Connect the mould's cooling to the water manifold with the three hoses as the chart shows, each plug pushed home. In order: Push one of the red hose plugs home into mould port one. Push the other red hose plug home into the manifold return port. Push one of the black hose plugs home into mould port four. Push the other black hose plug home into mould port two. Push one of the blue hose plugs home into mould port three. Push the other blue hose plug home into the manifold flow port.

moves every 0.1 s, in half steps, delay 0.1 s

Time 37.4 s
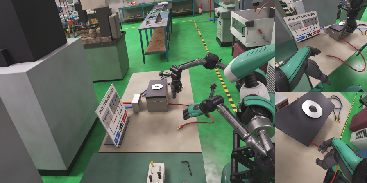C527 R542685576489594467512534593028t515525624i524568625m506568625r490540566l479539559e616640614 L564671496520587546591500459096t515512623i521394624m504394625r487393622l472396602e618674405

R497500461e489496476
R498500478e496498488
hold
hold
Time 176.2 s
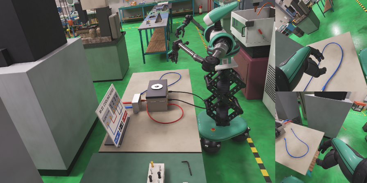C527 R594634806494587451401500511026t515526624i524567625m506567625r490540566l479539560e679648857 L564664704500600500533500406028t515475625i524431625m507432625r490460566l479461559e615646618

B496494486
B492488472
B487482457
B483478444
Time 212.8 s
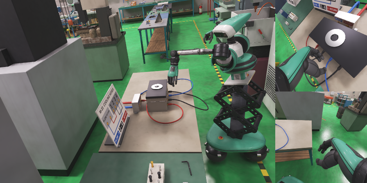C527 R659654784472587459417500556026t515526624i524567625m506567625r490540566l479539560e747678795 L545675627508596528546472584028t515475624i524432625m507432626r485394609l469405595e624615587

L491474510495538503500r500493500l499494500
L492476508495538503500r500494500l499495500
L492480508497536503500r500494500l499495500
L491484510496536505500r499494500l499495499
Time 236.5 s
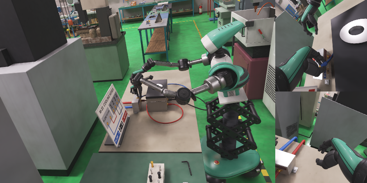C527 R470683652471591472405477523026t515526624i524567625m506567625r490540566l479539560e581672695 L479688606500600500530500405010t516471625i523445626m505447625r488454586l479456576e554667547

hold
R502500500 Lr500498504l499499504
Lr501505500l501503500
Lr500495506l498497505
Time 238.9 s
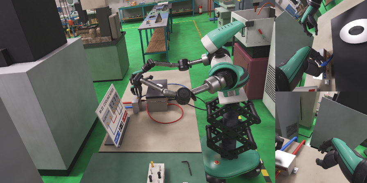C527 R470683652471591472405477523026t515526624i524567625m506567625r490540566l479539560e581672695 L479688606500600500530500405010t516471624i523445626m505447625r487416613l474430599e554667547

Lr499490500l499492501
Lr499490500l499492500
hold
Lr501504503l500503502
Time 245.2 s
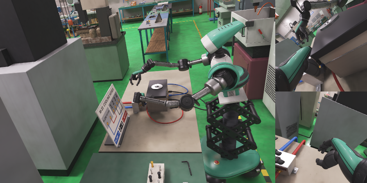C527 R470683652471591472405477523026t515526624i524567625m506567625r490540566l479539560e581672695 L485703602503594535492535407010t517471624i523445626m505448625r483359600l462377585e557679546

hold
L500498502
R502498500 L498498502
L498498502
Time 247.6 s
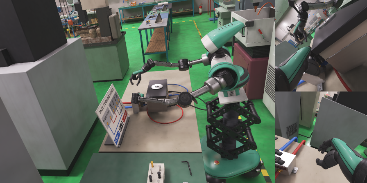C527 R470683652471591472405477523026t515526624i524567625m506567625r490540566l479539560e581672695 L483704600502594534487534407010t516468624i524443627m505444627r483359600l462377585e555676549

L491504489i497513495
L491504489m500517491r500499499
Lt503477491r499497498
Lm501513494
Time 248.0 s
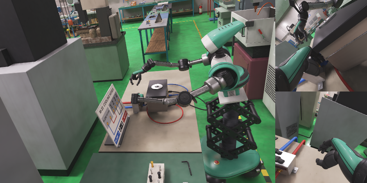C527 R470683652471591472405477523026t515526624i524567625m506567625r490540566l479539560e581672695 L482704600502594534487534407010t514467624i523443627m502442627r483356599l462377585e555675550

hold
hold
hold
L495502493
L493502493
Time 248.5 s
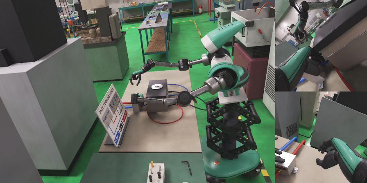C527 R470683652471591472405477523026t515526624i524567625m506567625r490540566l479539560e581672695 L482704600502594534487534407010t515466623i523442627m505441628r482355598l462377585e555675550

hold
L491502493
hold
hold
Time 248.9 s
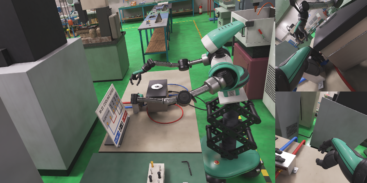C527 R470683652471591472405477523026t515526624i524567625m506567625r490540566l479539560e581672695 L481704600503594534487534407010t515466623i524441627m505441628r482355598l462377585e554674551

L493504495
hold
hold
Lt499500499i500497500m500496500r500497496
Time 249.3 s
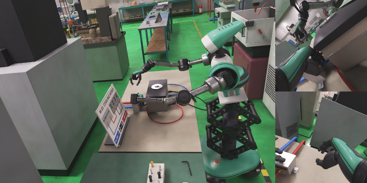C527 R470683652471591472405477523026t515526624i524567625m506567625r490540566l479539560e581672695 L481704600503594534487534407010t516466623i524441627m505441628r482355598l462377585e554674551

Lt498512499i500495500m500495499
Li499495500m501495499
Lt498511500i499495500m501494499r500498497
Lt500500501i500494500m501494501
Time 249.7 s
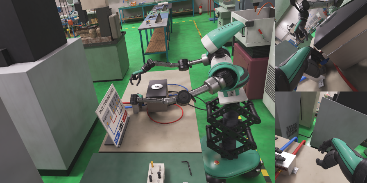C527 R470683652471591472405477523026t515526624i524567625m506567625r490540566l479539560e581672695 L480705599502594534488534407027t514476622i523435627m506434627r482353596l462377585e554673551

Lt500496501i502493501m500496502r500498497
Li502496501m499501502
Li500499499m499503499
Li499499499m499503498
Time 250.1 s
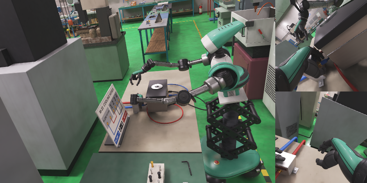C527 R470683652471591472405477523026t515526624i524567625m506567625r490540566l479539560e581672695 L480705599502594534488534407029t514473623i525428628m506430629r482354596l462377585e554673551

Li499500499m498502498
Lm498502498
Lm498502498
L502498500m499502499r500499499
L510498501500500498500m500501500
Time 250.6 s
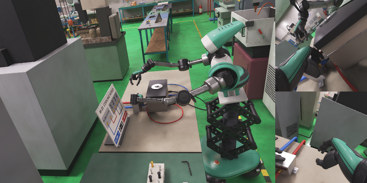C527 R470683652471591472405477523026t515526624i524567625m506567625r490540566l479539560e581672695 L481705599502594534487534407027t514473623i524428627m504434626r482354596l462377585e554674551

L521498504m502499502
L527498503502500496500i499499500m502498502r500501500
L525496503502502496500t500501501m500498500r500501501e511512476
L514496502i498499499m499498498r500502502
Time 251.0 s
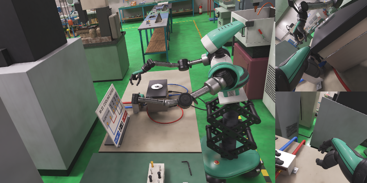C527 R470683652471591472405477523026t515526624i524567625m506567625r490540566l479539560e581672695 L485704599504594534488534407028t514473623i523428627m505433628r482354596l462377585e557678546

Lt500501501i498499499r500501501
hold
hold
Lt500506500i500507500m500508500
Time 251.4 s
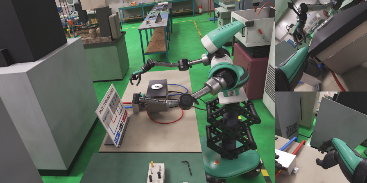C527 R470683652471591472405477523026t515526624i524567625m506567625r490540566l479539560e581672695 L486704600505594534487534407030t513474625i521427626m504431626r482355597l462377585e557678545

Lt502490500i501513499m500513498
Lt504474495i500515497m500513497
Li499516496m500511497
Lt504474492i499515495m500513495
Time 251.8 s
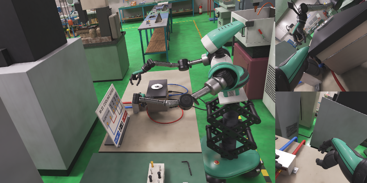C527 R470683652471591472405477523026t515526624i524567625m506567625r490540566l479539560e581672695 L486704600505594534487534407009t516465624i521441624m504441625r482355597l462377585e557678545

Lt506465486i499513496m501515494
Lm501514494
Li499512495
Lt506468486m501516493
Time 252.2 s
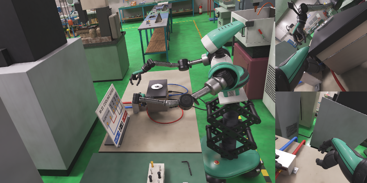C527 R470683652471591472405477523026t515526624i524567625m506567625r490540566l479539560e581672695 L486704599505594534487534407007t516462625i521442625m503440626r482355597l462377585e557678545

L500502502
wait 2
L498502498
L496502497
L493502495
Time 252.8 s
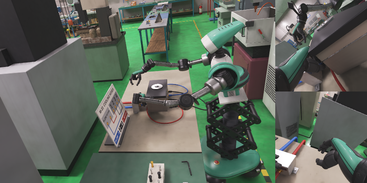C527 R470683652471591472405477523026t515526624i524567625m506567625r490540566l479539560e581672695 L486704599505594534487535407007t516462625i521442625m503440627r482355597l462377585e557677546

L491504493
L489504491
L485504492
L481504492
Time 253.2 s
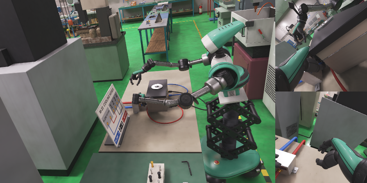C527 R470683652471591472405477523026t515526624i524567625m506567625r490540566l479539560e581672695 L486704599505594534486535407006t517461625i522441625m503438627r482355597l462377585e556676547

L479504494
hold
L485504494
hold
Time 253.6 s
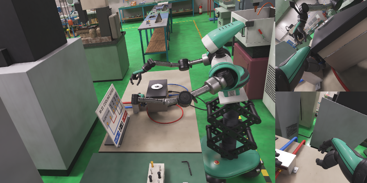C527 R470683652471591472405477523026t515526624i524567625m506567625r490540566l479539560e581672695 L485704599506594534486535407006t519460625i522440625m503437628r482355597l462377585e555675549

hold
L481504492
L477506493
L477506493
L479506490
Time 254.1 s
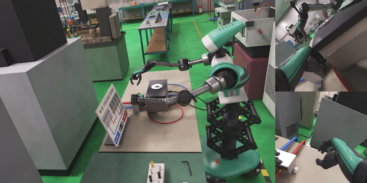C527 R470683652471591472405477523026t515526624i524567625m506567625r490540566l479539560e581672695 L483704598506594535486535407006t519460625i522440625m503437628r482355597l462377585e554673551

L477506491
L475508491
L475508491
hold
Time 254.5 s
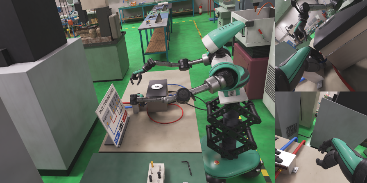C527 R471682652471591472405477523026t515526624i524567625m506567625r490540566l479539560e581672695 L482704598506594535485535408006t522458625i523438626m503436628r482355597l462377585e553670554

hold
L485508494
L491506495
L498504496
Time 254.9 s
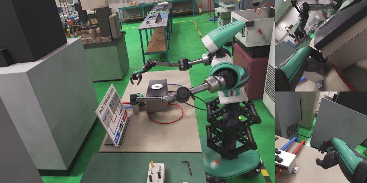C527 R471682652471591472405477523026t515526624i524567625m506567625r490540566l479539560e581672695 L482704598506594535485535408006t523458625i523438626m503436628r482355597l462377585e554672552

L502504498
hold
L498504498
L498504498
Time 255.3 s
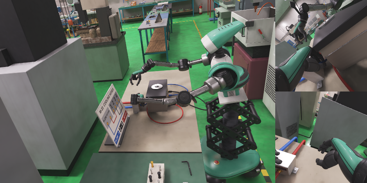C527 R470683652471591472405477523026t515526624i524567625m506567625r490540566l479539560e580672695 L483704598505594534486535407006t521458625i522438625m502436628r482355597l462377585e555674549

hold
Lt497500500i500498499m500501500
Lt493531502i500491499
Lt494530501i499491499m501500499
Lt496529499i499489499m501502498
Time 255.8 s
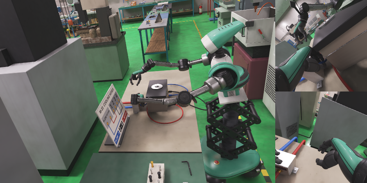C527 R470683652471591472405477523026t515526624i524567625m506567625r490540566l479539560e581672695 L483704598505594534487535407025t517474627i522433624m502435629r482355597l462377585e555674549

Lt497518498i500495501m501503498
Lt499506500i501499502m500505498
Lt499499500i501502501m500507498
Lm500509498
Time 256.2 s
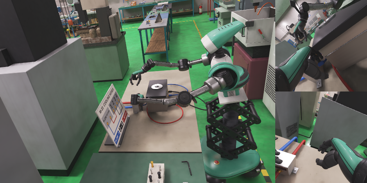C527 R470683652471591472405477523026t515526624i524567625m506567625r490540566l479539560e581672695 L483705598505594534487535407050t514495626i522427626m502434628r482355597l462377585e555674549

Lm500510499
L500500498t500499500m501510499
hold
Lm501508497
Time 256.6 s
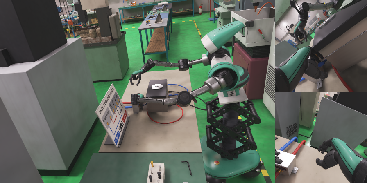C527 R470683652471591472405477523026t515526624i524567625m506567625r490540566l479539560e581672695 L483704599505594534487535407044t514492626i522428625m502437629r482355597l462377585e555674549

Lm501507496
L500498496m501505496
L502474498m501503496
L503442496
L503414490498500500500m500500499
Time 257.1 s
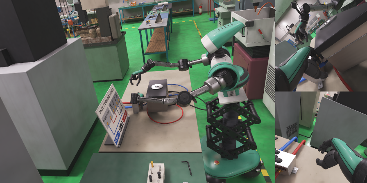C527 R470683652471591472405477523026t515526624i524567625m506567625r490540566l479539560e581672695 L483699598505594534487534407043t514492626i522428625m503440625r482355597l462377585e555673548

L504400483496500500500t500493500m500495501
L504396481496498500500t501490499i499500500m500494501
L503398475494498501500t501490499m501495500
L502408466488492499500t500493499
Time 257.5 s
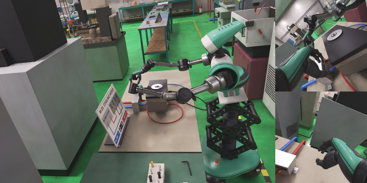C527 R470683652471591472405477523026t515526624i524567625m506567625r490540566l479539560e581672695 L484678594504595531488531406037t515483625i521428625m503434626r482355597l462377585e553664547

L503418459482486500500e503452477
Re500494504 L505434457480482500500t500497500
L505444461482482500500
L504458469486486500500
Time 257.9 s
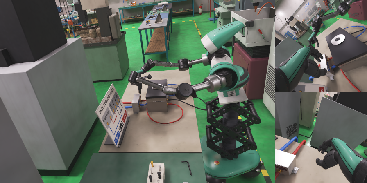C527 R470683652471591472405477523026t515526624i524567625m506567625r490540566l479539560e581671696 L484664585501598518500518402033t514478625i521428625m504433625r482355597l462377585e554655542

L501470478490490501500
L501484488494494501500
hold
hold
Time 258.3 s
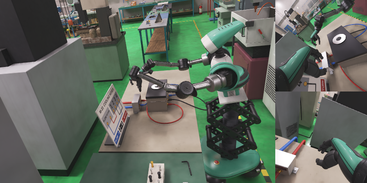C527 R470683652471591472405477523026t515526624i524567625m506567625r490540566l479539560e581671696 L484660581500599514505514401032t515478625i521428625m504433625r482355597l462377585e555653541

hold
R507470507t500494500i500506500m500507500 L509490491t500507500i503494500m502489500r502549524l507541519
R516440516t500488500i500512500m500512500 L520480479t500512500i503488500m502483500r506593506l515576502
R527420525t500484500i500516500m500516500 L525476475t500512500i502489500r507593461l515573468
R538422530i500511500 L525476475l508538460
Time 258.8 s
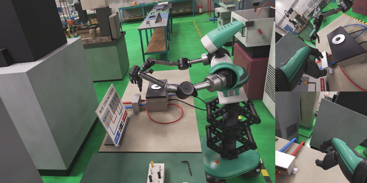C527 R472675654471591472405477523043t515518624i524576625m506576625r490540566l479539560e581668699 L487657578499599513505513401052t514486625i524419625m506420626r487433613l474441597e556653537

R550428534 L523478475l502508478
R559440537 L521478477r501501493l501501494
R561450537 L519480478
R556458533e522492546 L518480480r500500498l500500498
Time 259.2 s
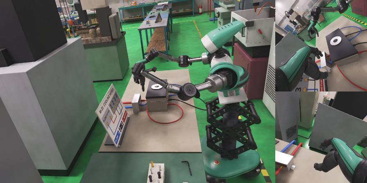C527 R482661661470591472406476523060t515509624i524584625m507584625r490540566l479539560e585667708 L492653573499599513505513401060t515491625i524416625m506416625r490461569l479461563e558653533

R548466526 L511488489r500500498l500500498
R535474520 Ll500500498
R519486510 Lr500499499
R506496503 L500500500r500499499
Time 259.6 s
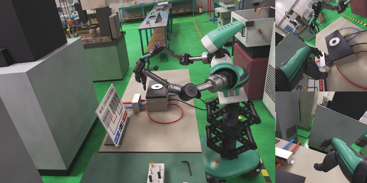C527 R491655667471591472406477523060t515509624i524584625m507584625r490540566l479539560e588665714 L493651571499599514505514401060t515491625i524416625m506416625r490461567l479461560e558653532

hold
hold
hold
hold
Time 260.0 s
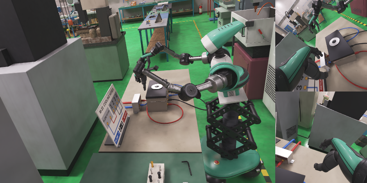C527 R492655667471591472405477523060t515509624i524584625m507584625r490540566l479539560e588665714 L493651571500599513505513401060t515491625i524416625m506416625r490460566l479461560e558653532

hold
hold
hold
hold
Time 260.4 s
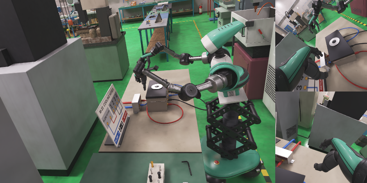C527 R492655667471591472405477523060t515509624i524584625m507584625r490540566l479539560e588665714 L493651571500599513505513401060t515491625i524416625m506416625r490460566l479461560e558653532

hold
hold
hold
hold
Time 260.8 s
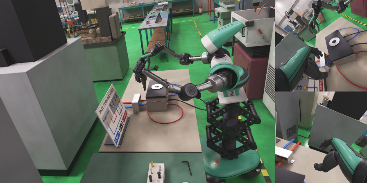C527 R492655667471591472405477523060t515509624i524584625m507584625r490540566l479539560e588665714 L493651571500599513505513401060t515491625i524416625m506416625r490460566l479461560e558653532

done
